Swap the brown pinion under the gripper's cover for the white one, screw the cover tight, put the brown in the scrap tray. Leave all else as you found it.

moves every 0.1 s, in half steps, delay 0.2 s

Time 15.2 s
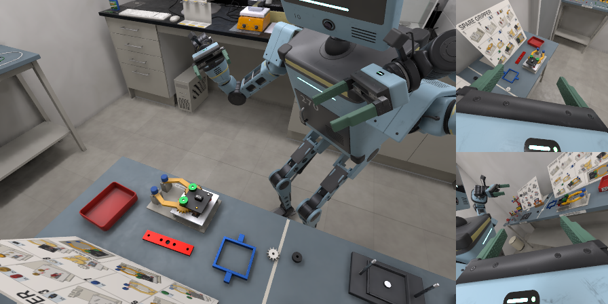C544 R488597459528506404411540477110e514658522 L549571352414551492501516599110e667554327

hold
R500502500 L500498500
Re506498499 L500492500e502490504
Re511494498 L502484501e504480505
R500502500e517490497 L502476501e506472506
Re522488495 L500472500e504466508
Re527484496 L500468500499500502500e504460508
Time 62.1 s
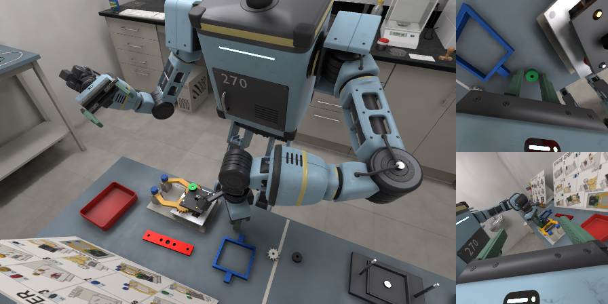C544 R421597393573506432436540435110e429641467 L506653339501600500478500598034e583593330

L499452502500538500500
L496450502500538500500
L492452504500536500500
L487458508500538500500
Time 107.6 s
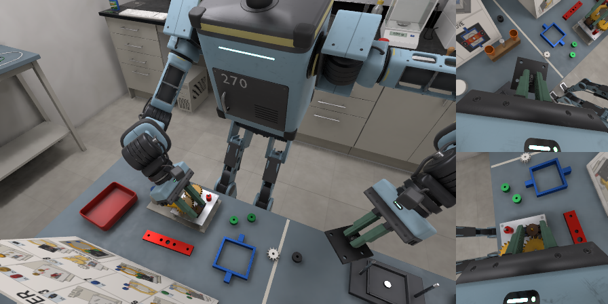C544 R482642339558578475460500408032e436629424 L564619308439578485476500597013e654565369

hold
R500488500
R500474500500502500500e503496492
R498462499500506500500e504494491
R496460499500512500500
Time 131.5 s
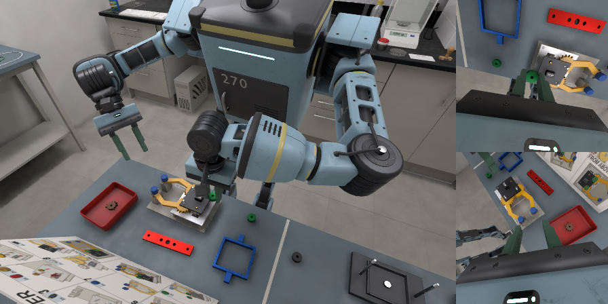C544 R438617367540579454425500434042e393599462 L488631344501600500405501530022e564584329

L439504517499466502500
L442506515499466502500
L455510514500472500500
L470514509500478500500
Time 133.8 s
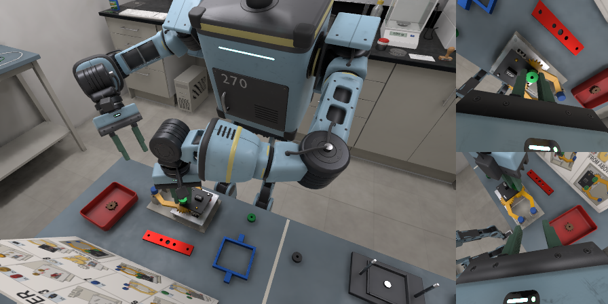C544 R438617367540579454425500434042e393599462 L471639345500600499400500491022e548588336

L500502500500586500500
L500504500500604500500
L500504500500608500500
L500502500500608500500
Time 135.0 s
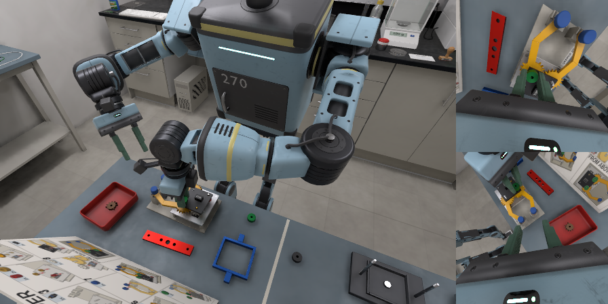C544 R438617367540579454425500434042e393599462 L471639345500600500529500596022e548582334

L500502500500608500500
L500502500500608500500
L500502500500608500500
L500502500500608500500
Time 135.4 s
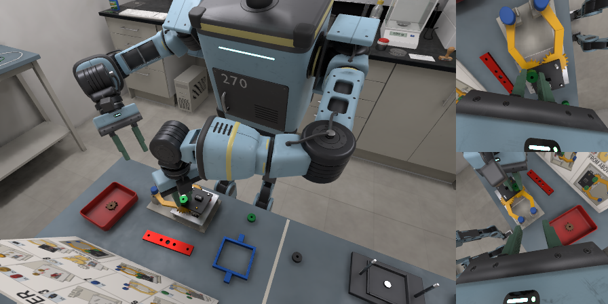C544 R438617367540579454425500434042e393599462 L471640345500600500593500536022e548580334

L500502500500606500500
L500502500498606499500
L500502500498608499500
L500502500500608500500
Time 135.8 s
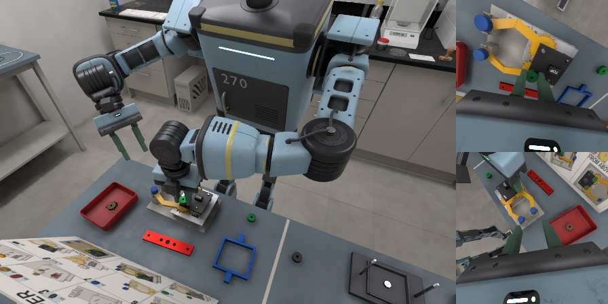C544 R438617367540579454425500434042e393599462 L471640345500600500594500466022e548579334

L500502500500608500500
L500502500500608500500
L500504500500600500510
L500502500500562500506
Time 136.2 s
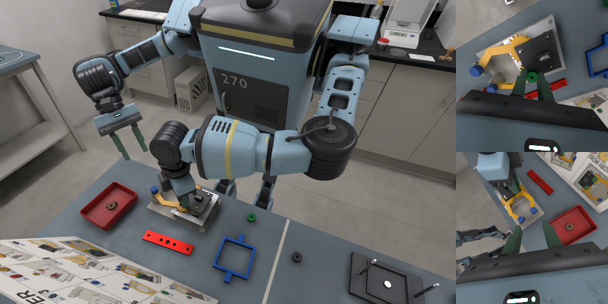C544 R438617367540579454425500434042e393599462 L471640345500600500530500405022e547577334

hold
hold
L500500500499492502500
L500500500500454500500
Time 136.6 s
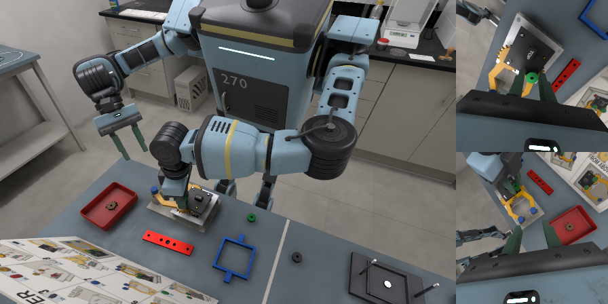C544 R438617367540579454425500434042e393599462 L471640345500600500493500400028e547577334

L500500500500412500500
L500500500500394500500
L500500500500390500500
L498500499500390500500
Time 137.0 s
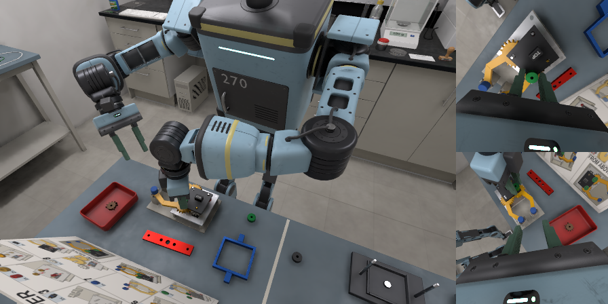C544 R438617367540579454425500434042e393599462 L471640346500600500537500407028e547578334

L500500500500388500500e500500500
L500500500500390500500
L500500500500390500500
L500500500502390501500
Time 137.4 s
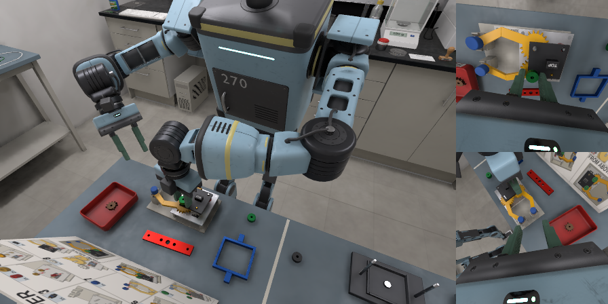C544 R438617367540579454425500434042e393599462 L471640345500600500594500465028e547578334

L500500500502390501500
L500500500500388500500
L500500500500388500500
L500500500500390500500
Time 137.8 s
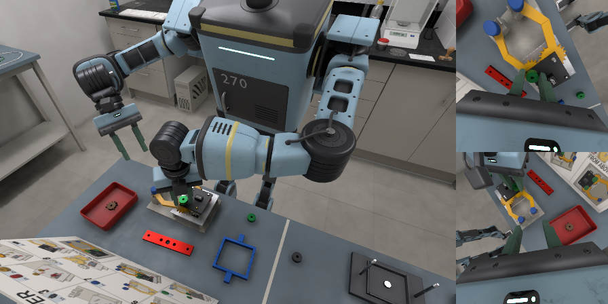C544 R438617367540579454425500434042e393599462 L471640345500600500589500546028e547580334

L500500500500390500500
L500500500500388500500
L500502500500390500500
L500500500500390500500
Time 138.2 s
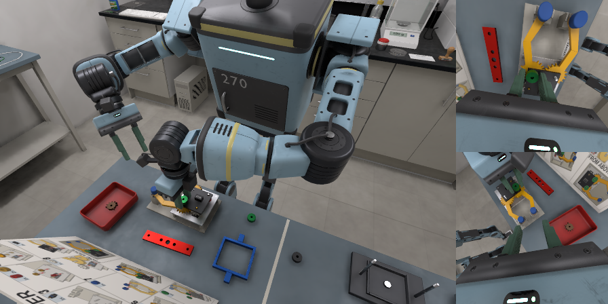C544 R438617367540579454425500434042e393599462 L471640345500600500526500597028e548582334

L500500500500390500500
L500500500500388500500
L500500500500390500500
L500500500500390500500
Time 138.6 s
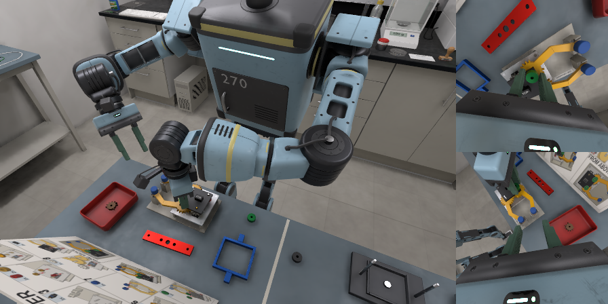C544 R438617367540579454425500434042e393599462 L471640345500600500445500584028e548585335

L502500501500390500500
L500500500500390500500
L500500500500390500500
L500500500500390500500
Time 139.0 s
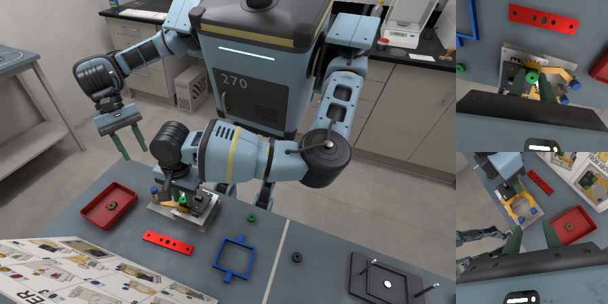C544 R438617367540579454425500434042e393599462 L471640345500600500401500516028e548587335

L500500500500390500500
L500500500500390500500
L500500500500398500500
L499500502500436500500
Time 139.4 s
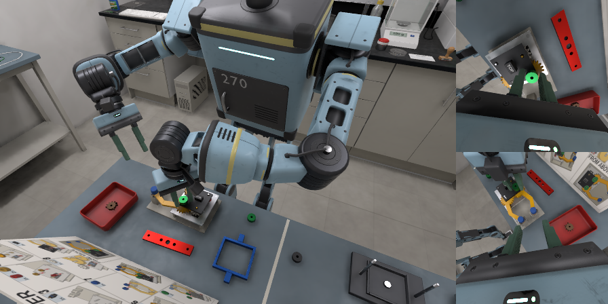C544 R438617367540579454425500434042e393599462 L471640345500600500416500446028e548590336

L500500500500476500500
hold
hold
L500500500500502500472
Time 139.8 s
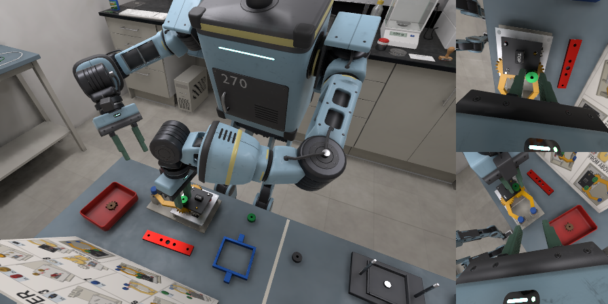C544 R438617367540579454425500434042e393599462 L471640345500600500452500412028e548592337

hold
L500500500500500500500
hold
L500500500500508500500
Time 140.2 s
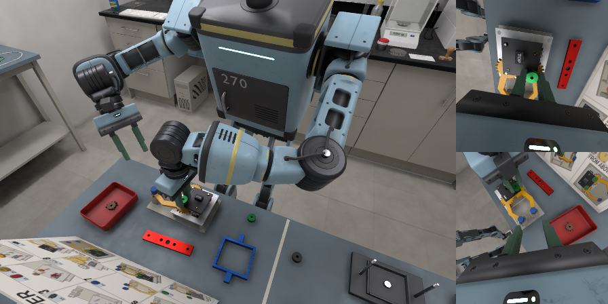C544 R438617367540579454425500434042e393599462 L471640345500600500451500413022e548592337

L500500500500546500500
L500500500500588500500
L500500500500606500500
L500500500500610500500
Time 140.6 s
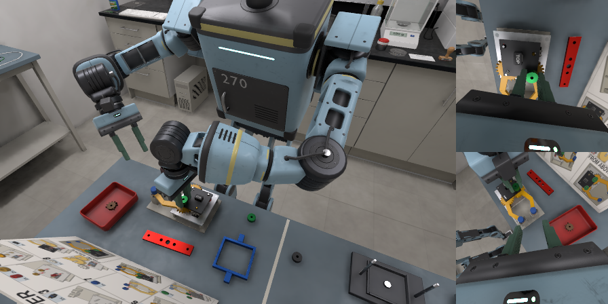C544 R438617367540579454425500434042e393599462 L471640345500600500439500420022e548591337

L500500500498610499500
L500500500498610499500
L500500500500612500500
L500500500500610500500
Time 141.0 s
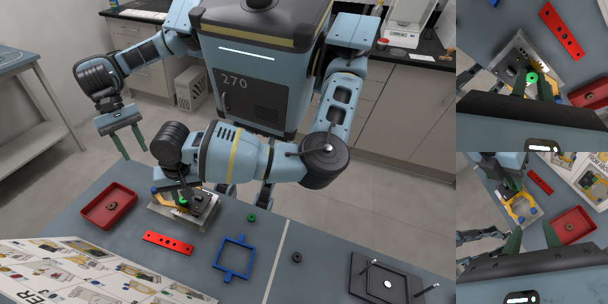C544 R438617367540579454425500434042e393599462 L471640345500600500400500501022e548587335

L500500500500610500500
L500500500500610500500
L500500500500610500500
L500500500500612500500
